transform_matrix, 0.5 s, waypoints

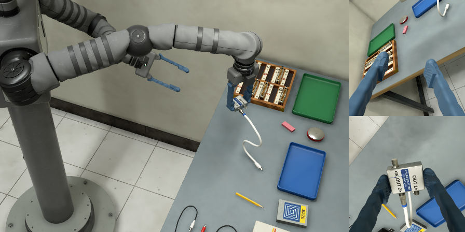R 731 -249 1011, 2 -1 -100, 93 36 1, 54. L 563 -76 986, 85 -37 -37, -52 -47 -71, 60. Camera 243 -1366 2241, 15 66 -74, 98 -21 2
right matrix: -0.359 0.933 0.016 0.731 0.933 0.359 -0.008 -0.249 -0.013 0.012 -1.000 1.011; gripper: 0.054
left matrix: -0.091 -0.516 0.851 0.563 -0.799 -0.472 -0.372 -0.076 0.595 -0.714 -0.369 0.986; gripper: 0.060

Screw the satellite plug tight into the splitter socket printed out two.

right matrix: 0.193 0.981 0.008 0.719 0.981 -0.193 -0.022 -0.245 -0.020 0.012 -1.000 0.897; gripper: 0.044
left matrix: -0.091 -0.516 0.852 0.563 -0.799 -0.473 -0.372 -0.076 0.595 -0.714 -0.369 0.986
